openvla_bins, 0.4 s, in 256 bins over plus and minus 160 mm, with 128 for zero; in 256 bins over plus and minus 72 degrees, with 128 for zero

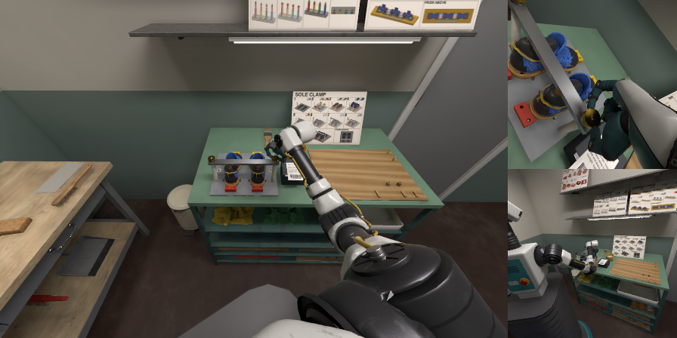R 96 -42 826, 0 71 70, -50 -61 62, 10, tips 7 29 108, 28 64 109, 7 44 70, -10 42 62, -21 41 55. Base. Head -30 45. Camera 710, 0 -71 -71

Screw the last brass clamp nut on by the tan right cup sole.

128 128 128 128 128 128 0 132 127 127 124 129 128 128 128 128 128 128 128 128 128 128 128 128 128 128 128
